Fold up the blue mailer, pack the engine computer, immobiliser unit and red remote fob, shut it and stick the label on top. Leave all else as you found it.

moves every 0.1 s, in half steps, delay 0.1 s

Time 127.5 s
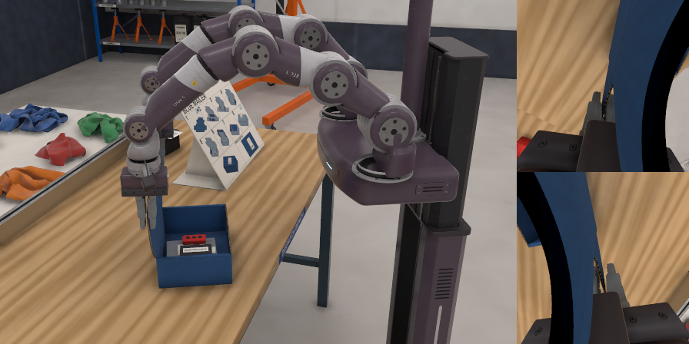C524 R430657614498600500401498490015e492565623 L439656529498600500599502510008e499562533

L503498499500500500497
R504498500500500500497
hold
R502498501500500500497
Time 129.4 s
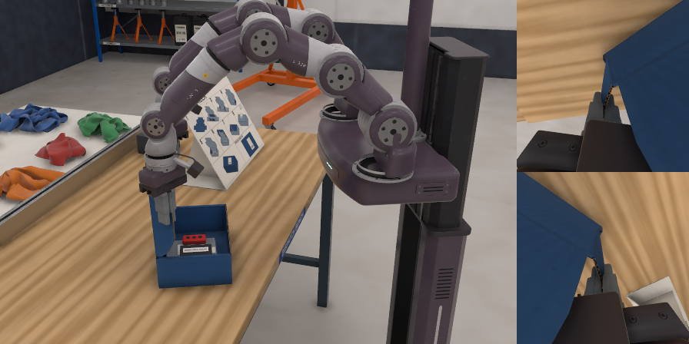C524 R441657611501600500428500569007e497559621 L449656534500600500557500582007e503556536

R524500472499566502500 L516498531500434500500
R519500472500566500500 L512498531500436500500
R515500472500562500500 L508498529500438500500
R511500474499558502500 L507500527502442501500
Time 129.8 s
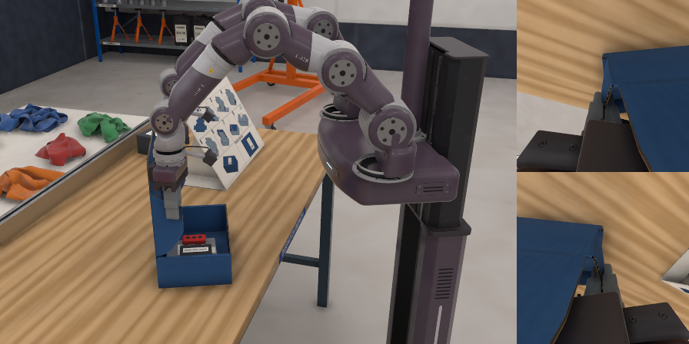C524 R445657605499600501469499595007e500557618 L452656540499600500512500599007e505554539

R509500477497550501500 L503500525502450501500
R505500480497540501500 L501500522502458501500
R503500488498524499500 L502498513500476500500
R503500495 L501498505500492500500
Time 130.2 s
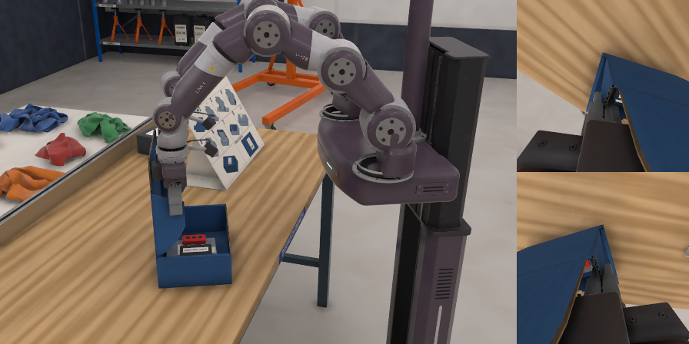C524 R446657601498600500502500600007e501557616 L452656545498600500477500597007e505553542

R503500499500502500500
R503500499500500500500
hold
R503500499500500500518 L502498501500500500518
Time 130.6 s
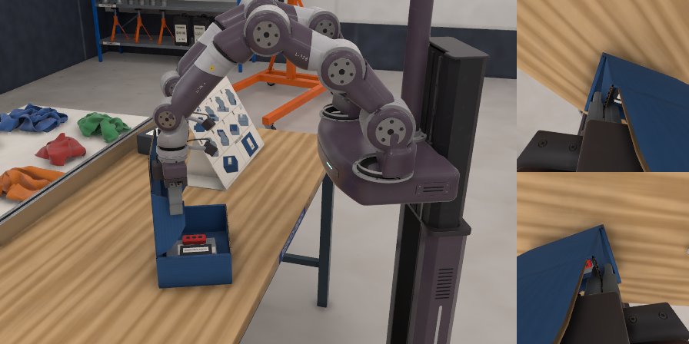C524 R446657600498600500504500600007e501557616 L452656545498600500476500597007e505553542

hold
hold
hold
R502494501 L503496499
R505474503 L504484500
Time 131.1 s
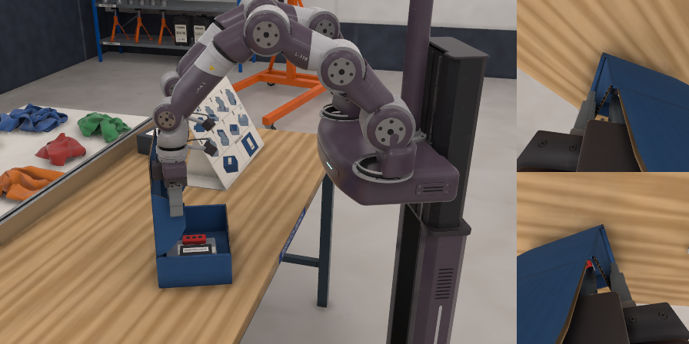C524 R446658600498600500504500600025e501557616 L452656545498600500476500597025e505553542

R507450504497500501500 L505470499
R506426513492510502500 L508454495503498499500
R503412523486522503500 L510446492505492499500
R492406537477536507500 L511448481508480498500
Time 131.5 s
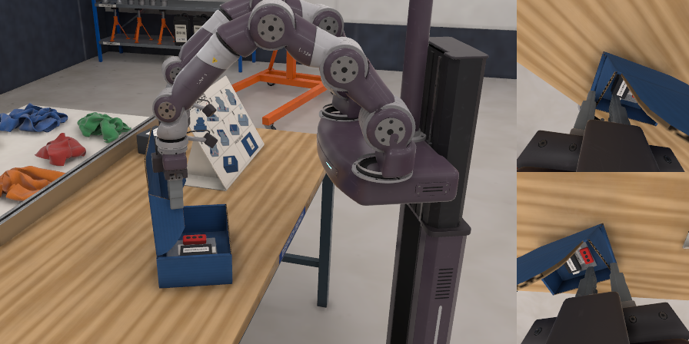C524 R447646602497600496509504600025e504551618 L453649544499600501475499597025e508550541

R479410543471546508540 L510458468515468495500
R458408526467552508540 L509472459520456494500
R444408496467552508540 L507484450523450493500
R440420464467550508524 L504500447524450491500
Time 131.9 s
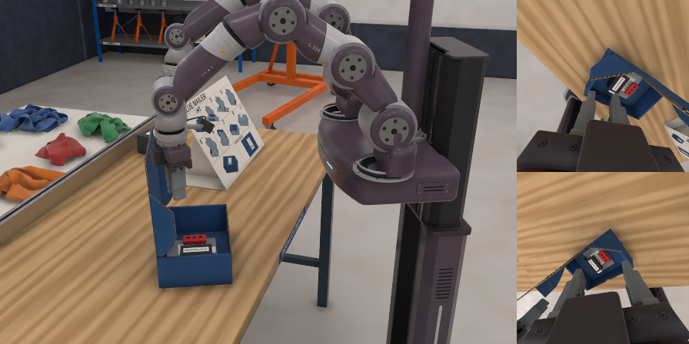C524 R440627608487597478540526588070e511542627 L455642538500599512451489586025e511546535

R444436438468550511500 L501512449524450491525
R454458414468550511500 L495526457523450493500
R461474402466552510500 L489534465522448495500
R467484400465552511500 L481540477523448493500
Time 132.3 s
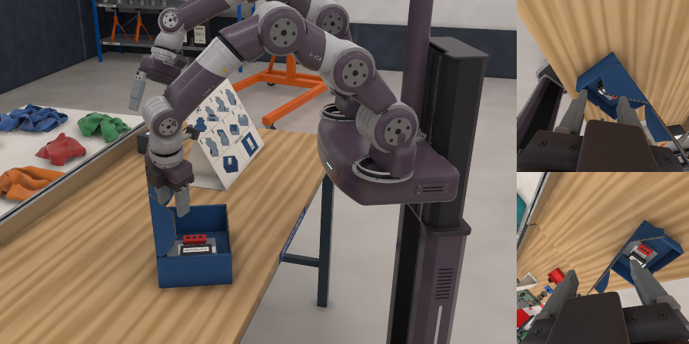C524 R429615594470588464566547559085e512541626 L454645528498596530422480560050e510549525

R471486410467552513500 L476540485523448493500
R476488427467552513500 L478534494522450495500
R481490446468548511500 L482524499522452495500
R492494471480530506500 L490512501514470497500
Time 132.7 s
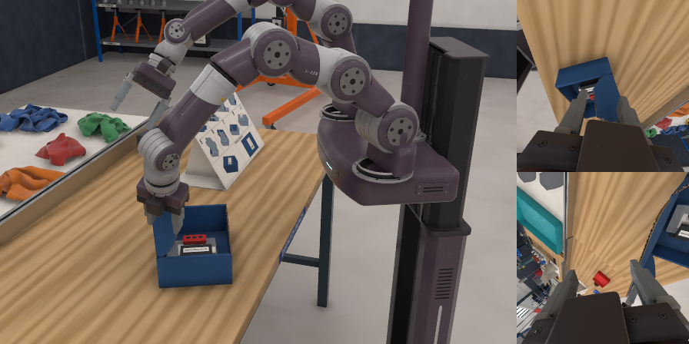C524 R422613576449576460577562518085e514541620 L449653524490590543405478523050e506557517

hold
R502498501
hold
hold
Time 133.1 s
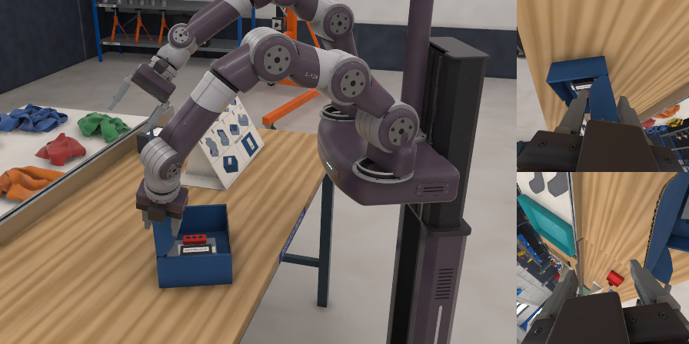C524 R421612574444572460577564508085e515541618 L448654524486588546403478513050e505559515

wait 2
R504500500 L503498502
hold
R503498502
hold
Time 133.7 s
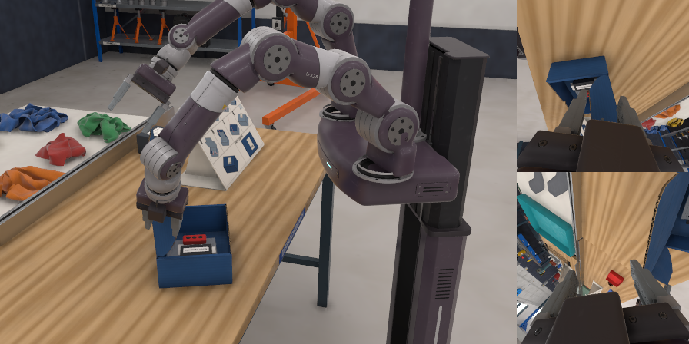C524 R422612574444572460576564508085e515541618 L448655524486588546403478514050e505559515

hold
R501524503
R503544502
R527536505
R559514507
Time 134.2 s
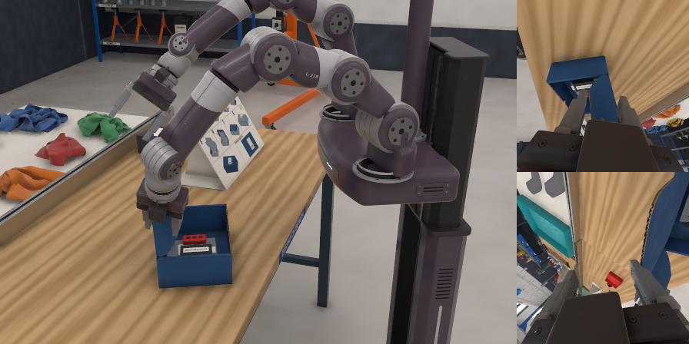C524 R422618574444572460577564508085e514543617 L448655524486588546403478514050e505559515

R580506511
R585506510500500496500
R579514508501500491500
R570526508501500487500
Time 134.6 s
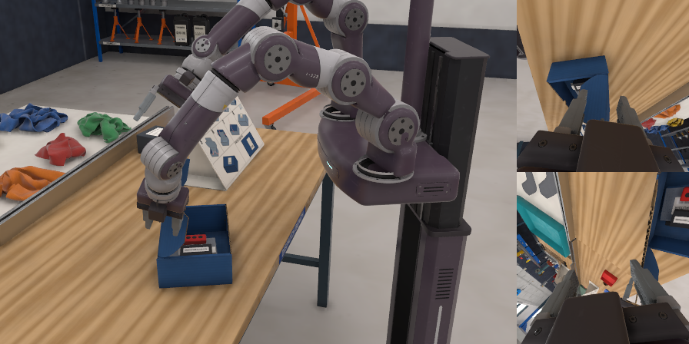C524 R438620576444573460577563507085e524540620 L448654524486588546403478514050e505559515

R561536507502500485500
R552540506501500482500
R537546504501500482500
R521554504502498480500
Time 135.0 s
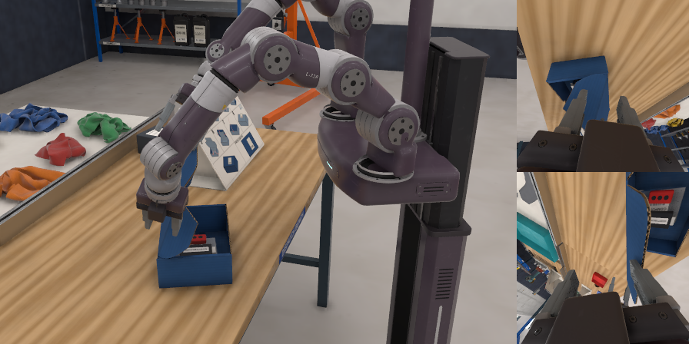C524 R449626577452579461583555508084e529538621 L448655524486588546403478514050e505559515

R509566501502498480500
R497572501502500480500
R491570499501500482500
R485564498501500482497
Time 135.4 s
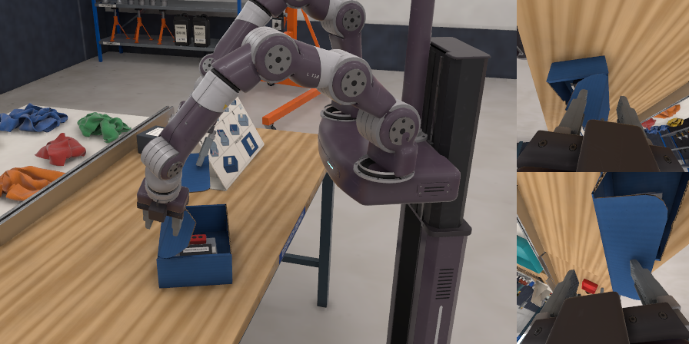C524 R451640577465586462591541509085e521542618 L448654524486588546403478514050e505560515

R479552499501500482500
R476544497502500485483
R478536498503500488500
R482528499501500491475
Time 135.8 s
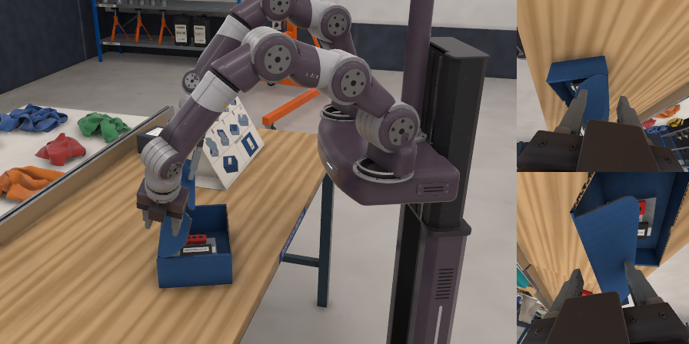C524 R446650576477590463595529510068e509549615 L448655524486588546403478514050e505559515

R488518500500500493500
R495510501499500497490
R501506503500500500490
R503504502500500500490
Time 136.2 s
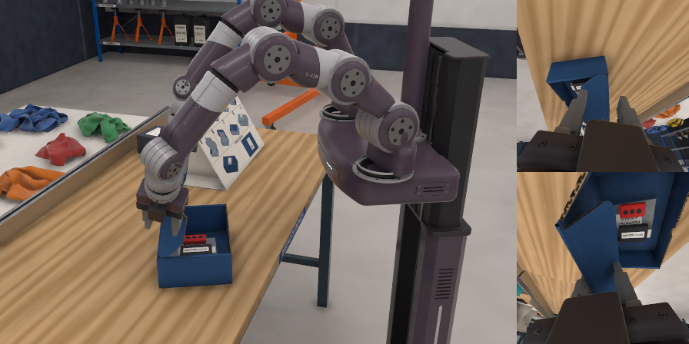C524 R444654576481591463597524510034e504553614 L448655524486588546403478514050e505559515

R503504502500500500490
R502502501501500503493 L501498503
hold
hold
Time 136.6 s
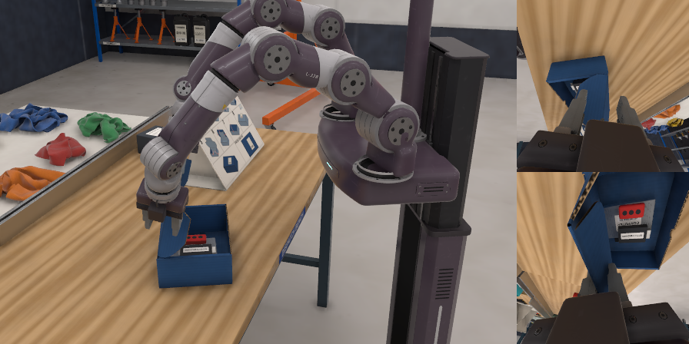C524 R445654576481591464597524510019e504553614 L448654524486588546403478514050e505559515

R499500502500500500500
R499496502500500500531
R499478502
R499456502499500502530
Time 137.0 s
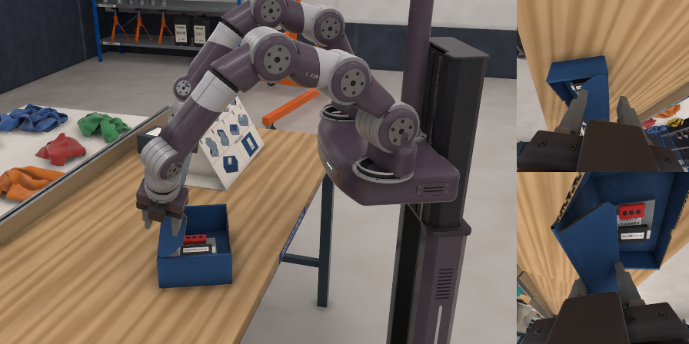C524 R445654576481591464597524510050e504553614 L448655524486588546403478514050e505559515

R506432501
R514424508
R509432538498496499500
R500450573497490498500
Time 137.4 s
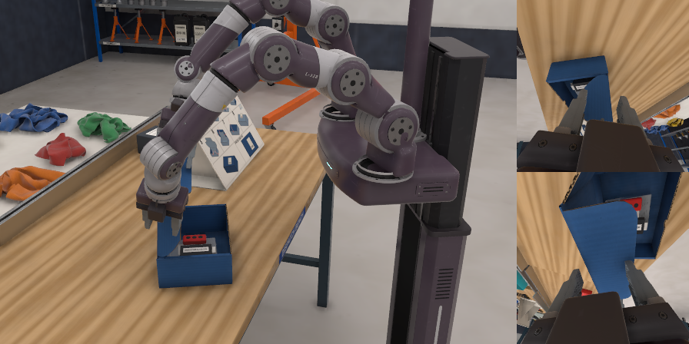C524 R446640578481591463596524510070e510546616 L448654524486588546403478514050e505559515

R494470595497488498500
R492486603497488498500
R493498604495488497500
R494508602495488497480
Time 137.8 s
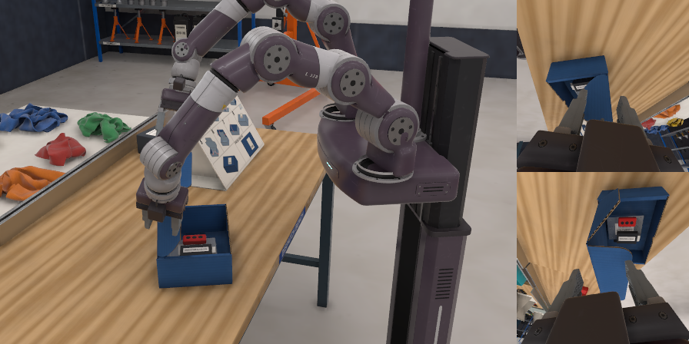C524 R444635597485590459596524517070e511543626 L448654525486588546403478514050e505559515

R491524595497488498500
R487542583498488499500
R481564559497488498500
R478578536497488498500
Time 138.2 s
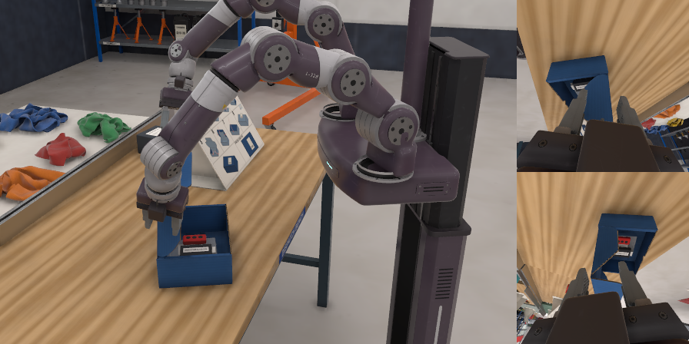C524 R442641616490589455594523525050e506548636 L448654525486588546403478514050e505559515

R480572521497488498500
R486556515498490499500
R495530509
hold
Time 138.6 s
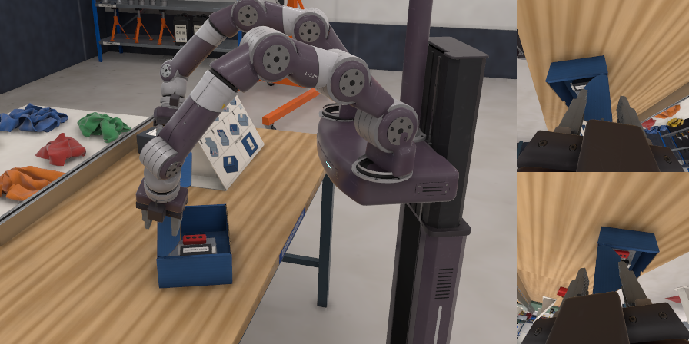C524 R438655620496588452592521532050e496560641 L447655525486588546403478514050e505559515

R503500499499500502500
hold
hold
hold
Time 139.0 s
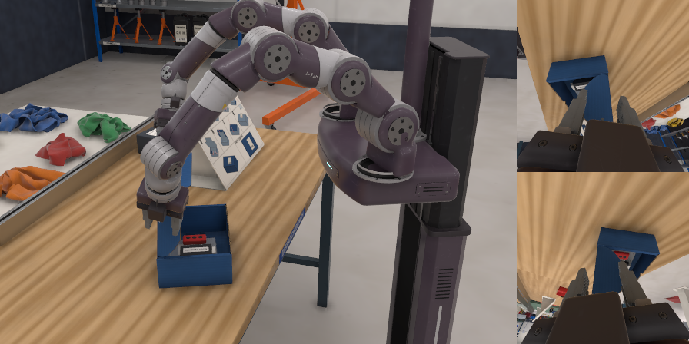C524 R438656620496588452592522532050e495561641 L448654525486588546403478514050e506559515

hold
R500496500
hold
hold
hold
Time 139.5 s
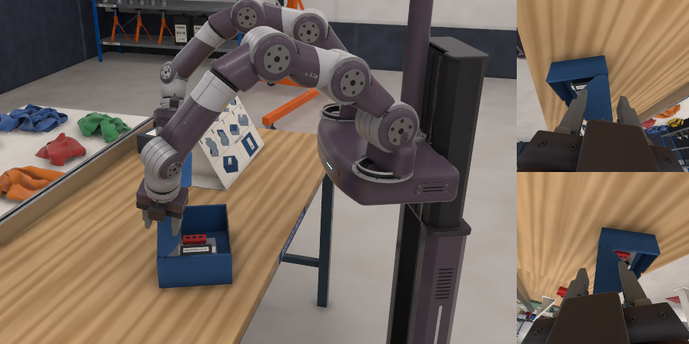C524 R438656620496588452592522532050e495561641 L448654525486588546403478514050e505559515

R502498466495500497500 L494498534
R503498434490500497500 L488498565502500501500
R504498428492500498500 L489498573505500499500
R508498437 L494498564511502497500
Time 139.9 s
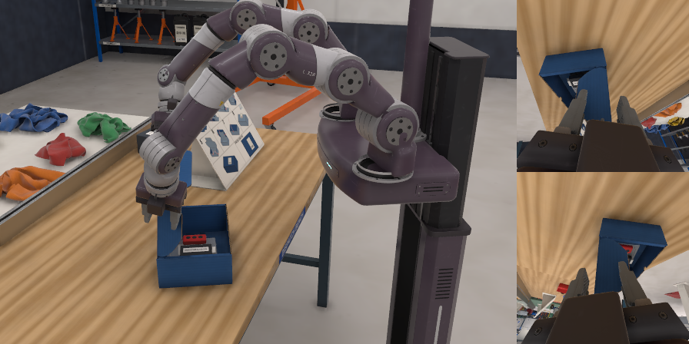C524 R438656611497586449593522531050e494562638 L446655533486588546403478513050e505559519

R507498450 L498498550
R507498462 L502500536504500500500
R512500477499500502500 L508500526
R521504485498500503500 L515504521501498505500
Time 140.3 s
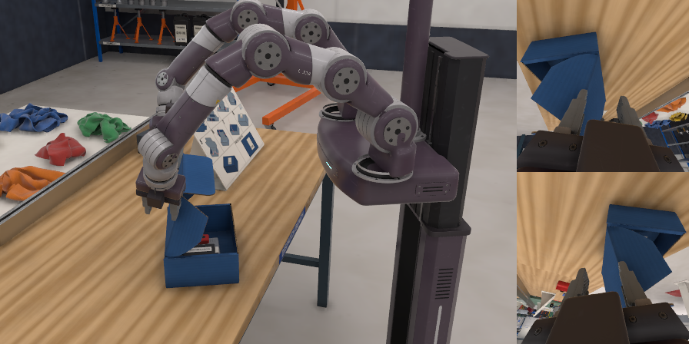C524 R438655603497586449592522532050e494561633 L445654542488586550403478514050e503559523

R537512490496500507500 L532510520501498510500
R555520491495502511500 L550518518502498513500
R555528494496504514500 L552526518503498514500
R550538495495504516500 L549538516504498516500
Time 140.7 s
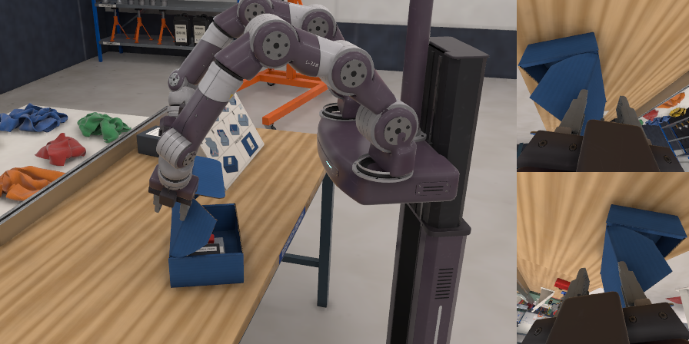C524 R445656603491585448590530532049e498558633 L451655543481585549406470515048e507555524

R543552495495502516500 L541550513503498518500
R539562493496500519500 L538562511500498519500
R492496498501500498500 L492502498500500500500
hold
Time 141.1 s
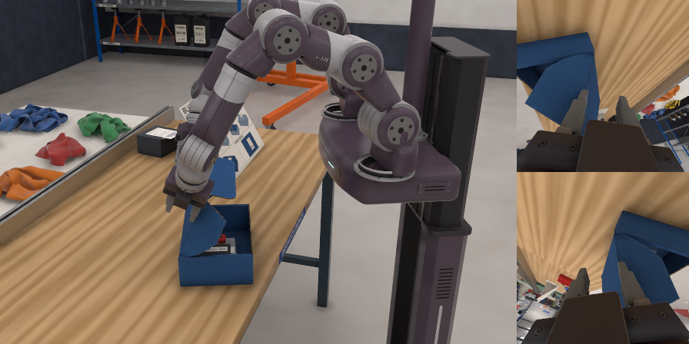C524 R452662604481582446586541531049e503558634 L456655543475583550408464514048e510553523

L492504498500500504497
hold
L506496501498498503500
hold
